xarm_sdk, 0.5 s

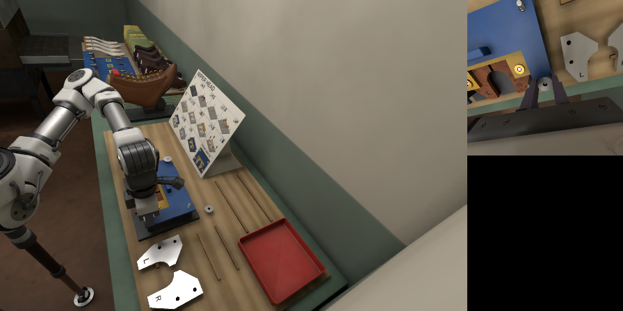R 528 -62 91, 0 0 -100, 5 -100 0, 27. Base. Camera 533 -443 649, 39 65 -65, 91 -40 15
arm.set_servo_cartesian([528.4, -61.8, 91.2, -180.0, -0.2, 3.1])
arm.set_gripper_position(208)
base.move(0.0, 0.0, 0.0)

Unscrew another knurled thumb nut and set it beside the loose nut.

arm.set_servo_cartesian([528.4, -61.6, 93.0, -180.2, 0.2, 64.6])
arm.set_gripper_position(0)
base.move(-0.3, 0.0, 0.0)
